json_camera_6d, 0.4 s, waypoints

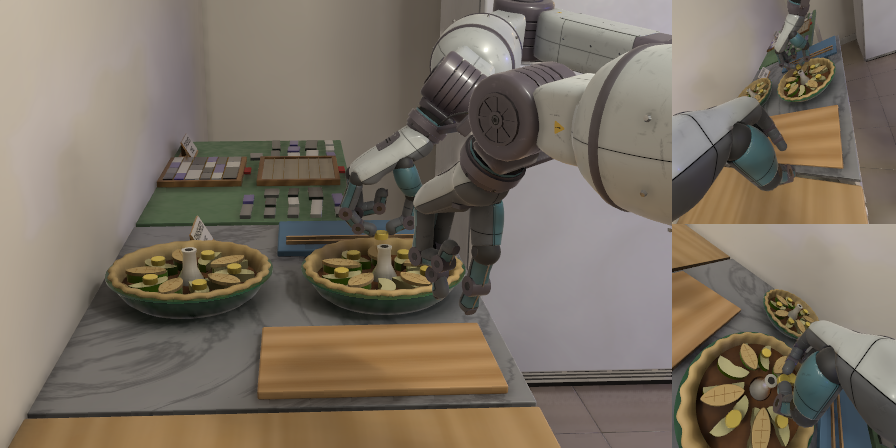R 67 16 1348, 1 95 31, -100 2 -4, 4, tips 24 39 133, 27 73 135, 9 55 85. L 133 73 977, 0 95 30, 54 25 -80, 14, tips 21 -34 153, 23 -83 155, 8 -54 93. Camera 513, 0 -95 -30
{"right": {"position": [0.067, 0.016, 1.348], "rotation": [0.045, 0.311, -0.949, -0.999, 0.021, -0.041], "gripper": 0.004, "thumb": [0.024, 0.039, 0.133], "index": [0.027, 0.073, 0.135], "middle": [0.009, 0.055, 0.085]}, "left": {"position": [0.133, 0.073, 0.977], "rotation": [0.839, -0.168, 0.518, 0.544, 0.254, -0.799], "gripper": 0.014, "thumb": [0.021, -0.034, 0.153], "index": [0.023, -0.083, 0.155], "middle": [0.008, -0.054, 0.093]}}

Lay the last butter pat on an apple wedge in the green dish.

{"right": {"position": [0.076, 0.058, 1.279], "rotation": [0.058, 0.305, -0.951, -0.998, 0.024, -0.054], "gripper": 0.000, "thumb": [0.024, 0.043, 0.132], "index": [0.028, 0.070, 0.134], "middle": [0.009, 0.054, 0.085]}, "left": {"position": [0.132, 0.073, 0.978], "rotation": [0.838, -0.170, 0.518, 0.545, 0.250, -0.800], "gripper": 0.014, "thumb": [0.021, -0.034, 0.153], "index": [0.023, -0.083, 0.155], "middle": [0.008, -0.054, 0.093]}}
